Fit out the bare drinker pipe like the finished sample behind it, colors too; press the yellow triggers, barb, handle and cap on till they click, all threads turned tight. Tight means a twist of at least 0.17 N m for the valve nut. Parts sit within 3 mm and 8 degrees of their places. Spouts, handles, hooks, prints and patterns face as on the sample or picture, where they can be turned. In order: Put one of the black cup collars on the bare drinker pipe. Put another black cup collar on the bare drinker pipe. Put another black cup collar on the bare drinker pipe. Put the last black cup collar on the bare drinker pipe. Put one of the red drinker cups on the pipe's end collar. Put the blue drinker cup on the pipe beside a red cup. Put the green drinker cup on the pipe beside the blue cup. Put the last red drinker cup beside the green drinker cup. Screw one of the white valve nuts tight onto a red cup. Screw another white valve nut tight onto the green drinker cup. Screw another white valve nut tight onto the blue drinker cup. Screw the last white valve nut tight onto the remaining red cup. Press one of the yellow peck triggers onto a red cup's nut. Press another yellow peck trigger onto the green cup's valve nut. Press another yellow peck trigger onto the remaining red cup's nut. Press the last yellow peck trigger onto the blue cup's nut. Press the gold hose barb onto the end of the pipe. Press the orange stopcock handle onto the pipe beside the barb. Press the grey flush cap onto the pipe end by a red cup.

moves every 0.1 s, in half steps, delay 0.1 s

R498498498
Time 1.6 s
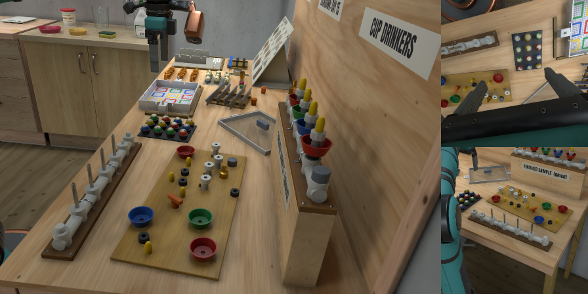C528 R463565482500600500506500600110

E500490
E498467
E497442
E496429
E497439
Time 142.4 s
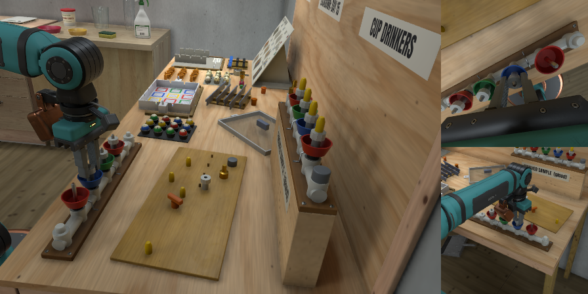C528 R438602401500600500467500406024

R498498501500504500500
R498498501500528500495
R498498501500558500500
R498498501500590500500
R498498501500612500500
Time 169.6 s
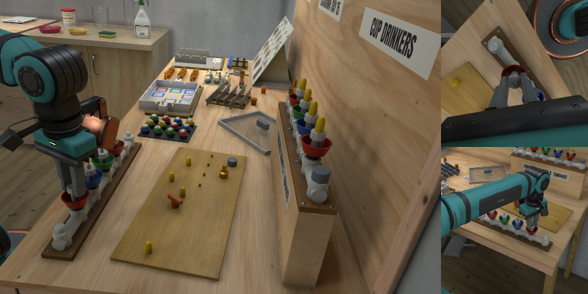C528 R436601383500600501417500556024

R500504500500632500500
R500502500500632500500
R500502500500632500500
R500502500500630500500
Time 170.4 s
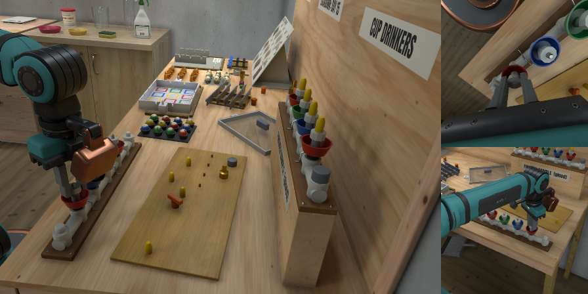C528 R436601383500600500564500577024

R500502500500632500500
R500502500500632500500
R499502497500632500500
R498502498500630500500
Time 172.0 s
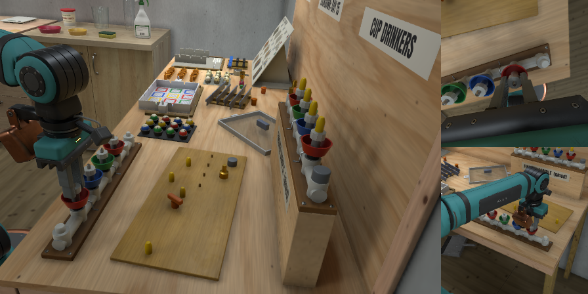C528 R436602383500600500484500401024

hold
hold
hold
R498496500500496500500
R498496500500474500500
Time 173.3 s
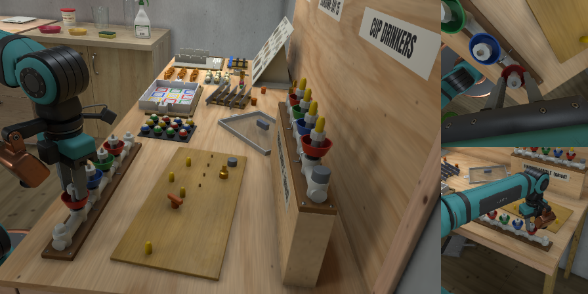C528 R436602383499600500588500452035

R498498501499370498500
R498498500500370498500
R498498500500370498500
R498498500500370500500
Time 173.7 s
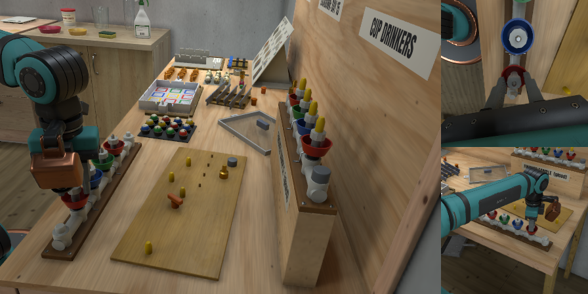C528 R436602383500600500595500533035

R498498499500370500500
R497498500500370500500
R497498500500370500500
R498498501500370500500
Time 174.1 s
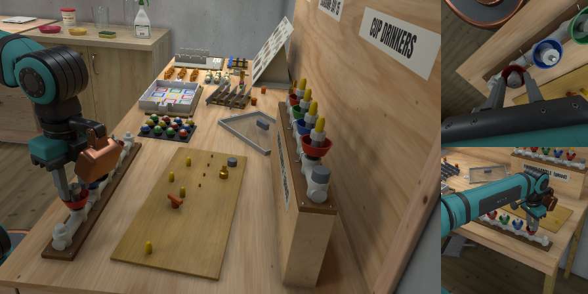C528 R436602383500600500539500592035

R498498501500370500500
R498498500502370500500
R498498500502370500500
R498498499500370500500
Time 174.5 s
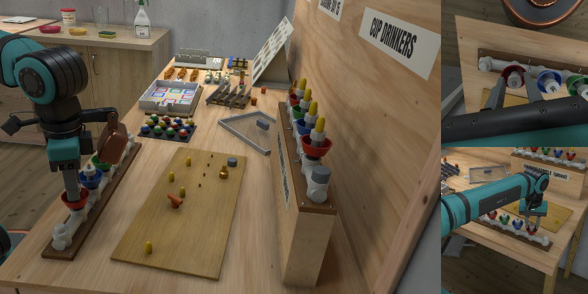C528 R436602383500600500458500591035

R500498500500370500500
R499498501500370500500
R498498501500370500500
R498498501500370500500
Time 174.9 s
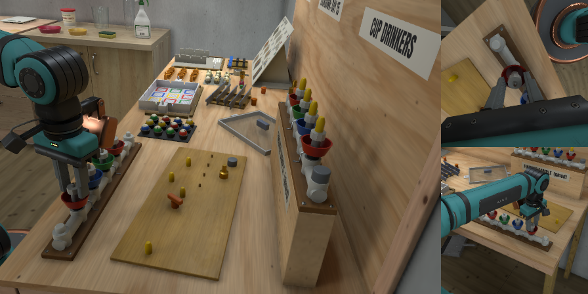C528 R436602383500600500405500530035

R498498500500370500500
R498498500500370500500
R498498500500372500500
R498498499500388500500
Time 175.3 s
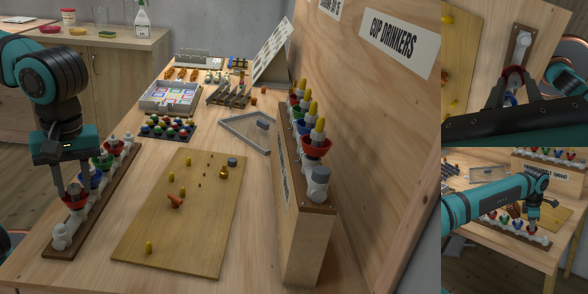C528 R436602383500600500414500450035

R498498499499410502500
R499498501499446501500
R498498501
hold
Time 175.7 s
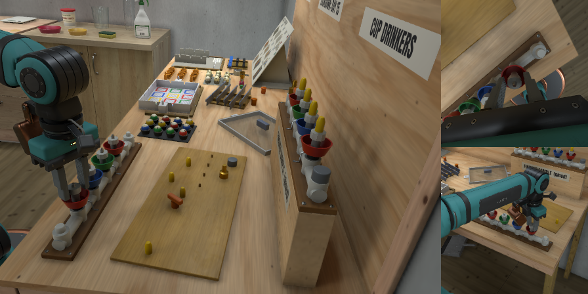C528 R436602383500600500450500414035

R497498499500500500485
hold
hold
hold
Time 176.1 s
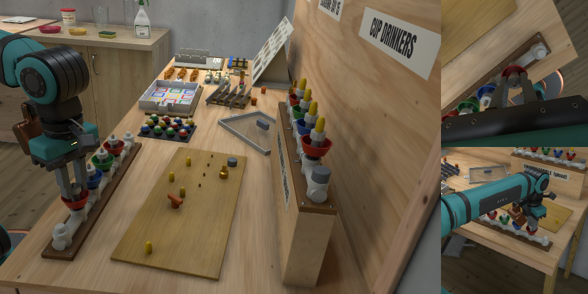C528 R436602383499600500450499413024

R498498501500506500500
R498498501500528500495
R498498501500558500500
R498498501502590499500
R498498501502614499500
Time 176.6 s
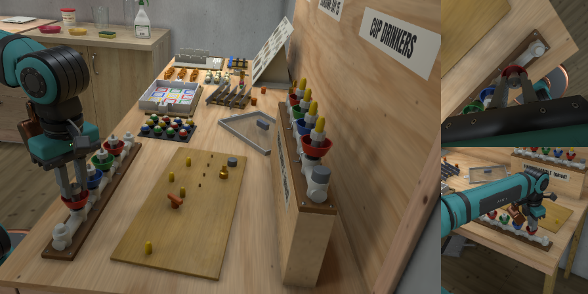C528 R436602383499600500437499422024

R499498501500626500500
R499498502500630500500
R497498501501630498500
R498498500500630498500
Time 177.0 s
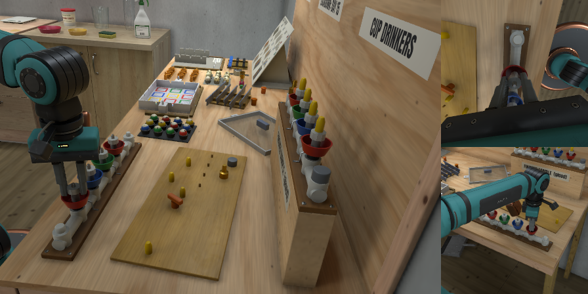C528 R436602383499600500401499488024

R500498500500630498500
R500498500500630500500
R500496500499630498500
R500496500499630498500
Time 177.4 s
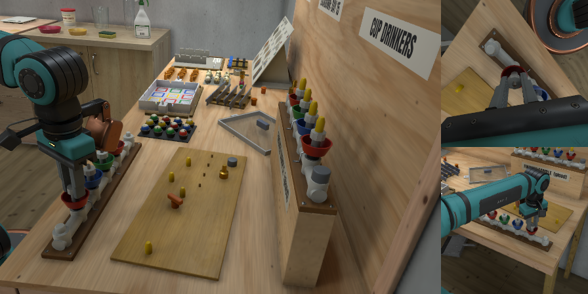C528 R436602383500600501424499565024

R500496500498630499500
R500496500498630499500
R500496500498630500500
R500496500498630500500
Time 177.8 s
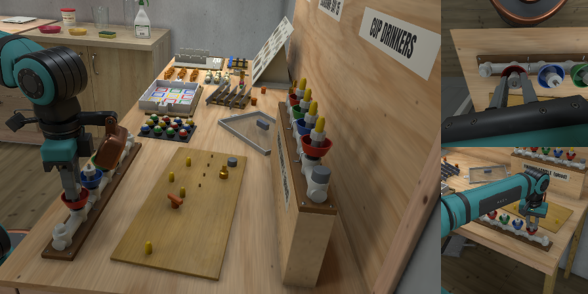C528 R436602383500600501497499600024

R500496500498630500500
R500496500498630501500
R500496500500630500500
R499496499500630500500
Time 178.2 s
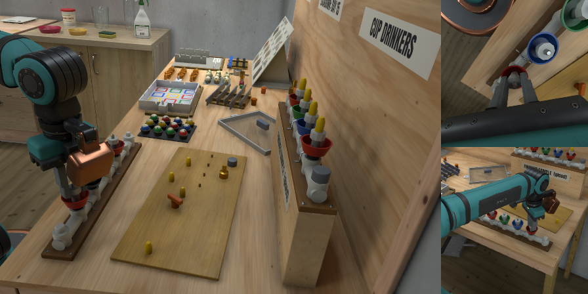C528 R436602383500600500572500569024

R498496499500630500500
R498496499500630500500
R498496498500630500500
R500496498500630500500
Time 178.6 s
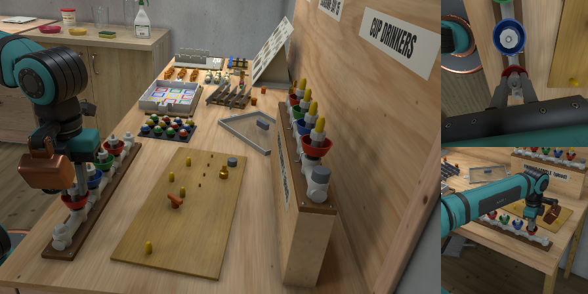C528 R436602383500600500600500493024

R499496498500630500500
R499496498500630500500
R499496498500630500500
R498496499500628500500
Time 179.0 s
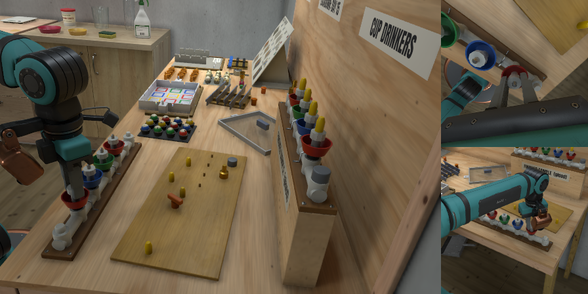C528 R436602383500600500562500422024

R498496499500612500500
R498496499500590500500
R498496500500554500500
hold
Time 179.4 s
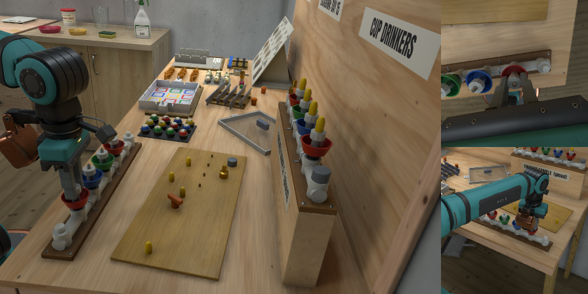C528 R436602383500600500494500400024

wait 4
R498494500
hold
hold
R498494500500500500511
hold
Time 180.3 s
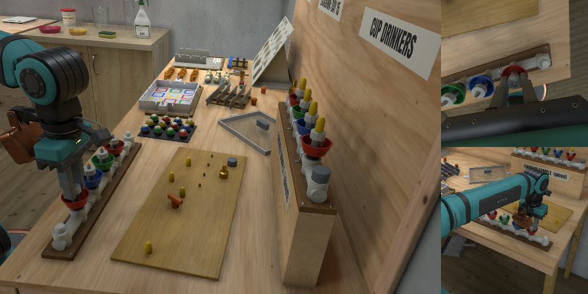C528 R436602383500600500484500401024

hold
hold
R498498500500486500500
R498498500500460500500
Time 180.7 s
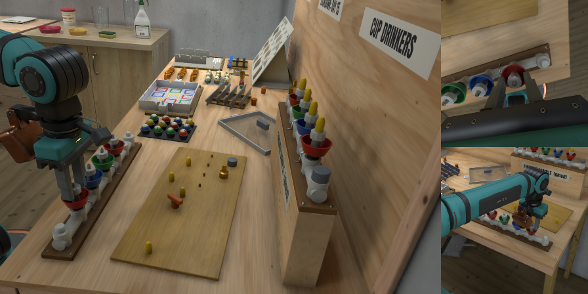C528 R436602383500600500484500401035

R498498500500426500500
R498498500500396500500
R498498500500378500500
R498498500500372500500
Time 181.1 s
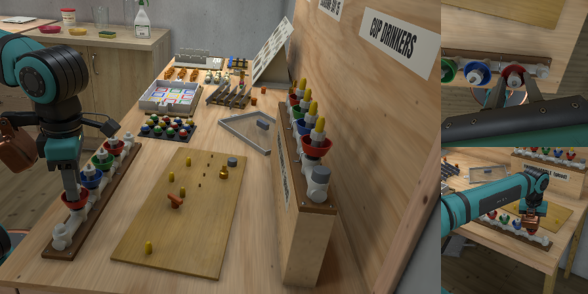C528 R436602383500600500534500406035

R498498499500370500500
R499498502500370500500
R498498501500370500500
R498498501500370500500
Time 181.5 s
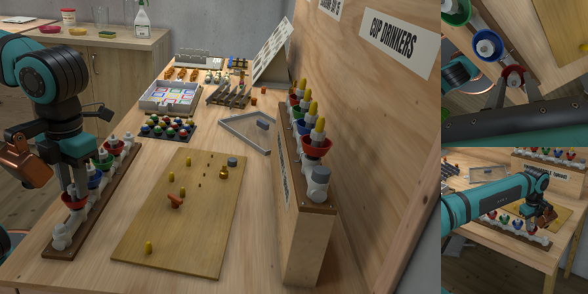C528 R436602383500600500592500461035

R498498501500370500500
R498498500500370498500
R498498500500370498500
R498498499501370498500
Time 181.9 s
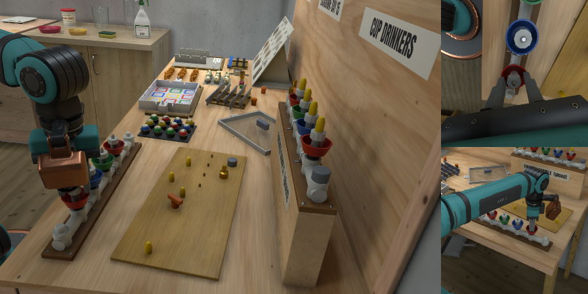C528 R436602383500600500591500542035

R497498501500370500500
R499498501500370500500
R498498501500370500500
R498498501500370500500
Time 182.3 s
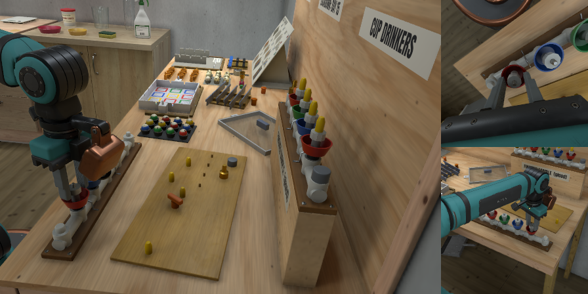C528 R436602383500600500529500596035

R498498500500370500500
R498498500500370500500
R498498500502370500500
R498498499502370501500
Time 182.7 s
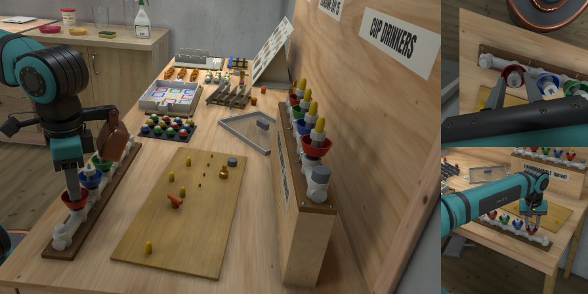C528 R436602383500600500449500586035

R498498499500370500500
R497498500500370500500
R498498501500370500500
R498498501500370500500
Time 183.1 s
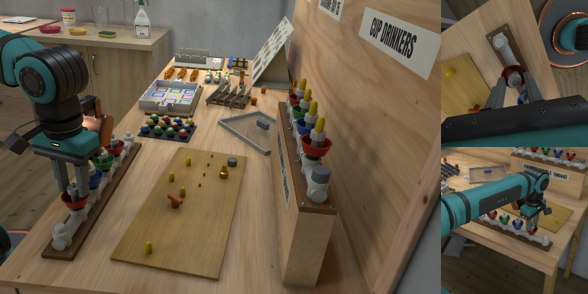C528 R436602383500600500402500520035

R498498500500370500500
R498498500500370500500
R498498499500380500500
R499498502500398500500
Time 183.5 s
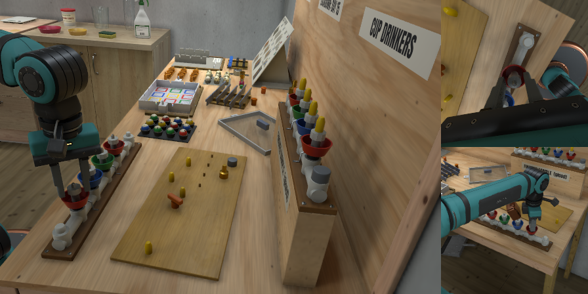C528 R436602383500600500419500441035

R499498501500428500500
R498498501500462500500
hold
hold
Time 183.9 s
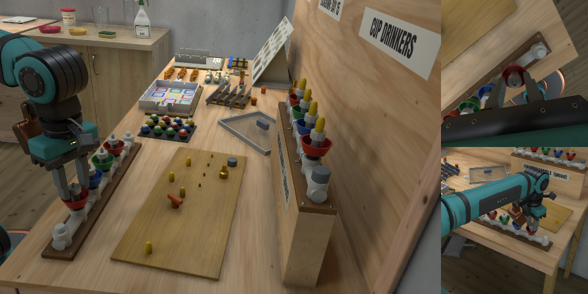C528 R436602383500600500450500413035

R497498499500502500485
hold
hold
hold
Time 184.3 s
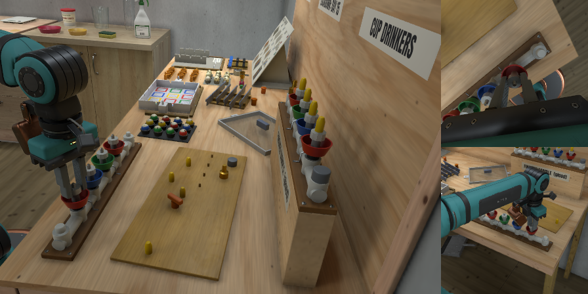C528 R436602383500600500450500414024

R498498501500514500500
R498498501500540500500
R498498501500574500500
R498498501500604500500
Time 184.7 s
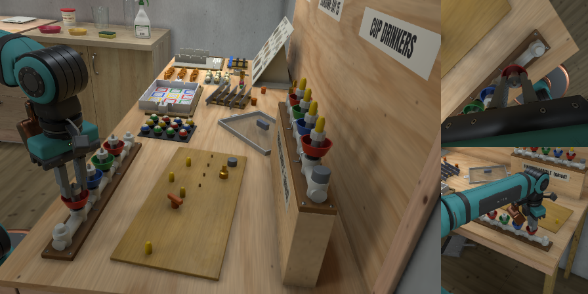C528 R436602383500600500437500422024

R499498501500622500500
R497498500500628500500
R497498501500630500500
R498498500500630500500
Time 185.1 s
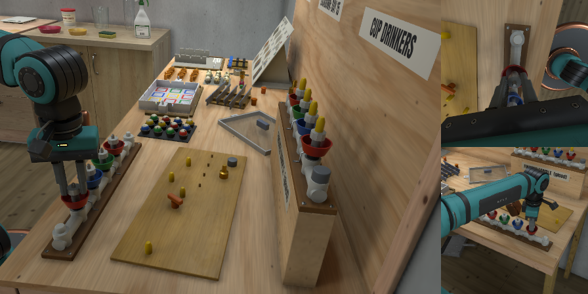C528 R436602383500600500401500487024

R498498500500630500500
R498498500500630500500
R500498500500630500500
R500498500500630500500
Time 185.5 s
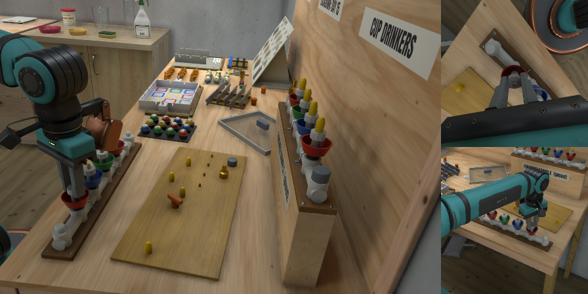C528 R436602383500600500424500565024

R500498500500630500500
R500498500500630500500
R500498500501630498500
R500498500500630498500
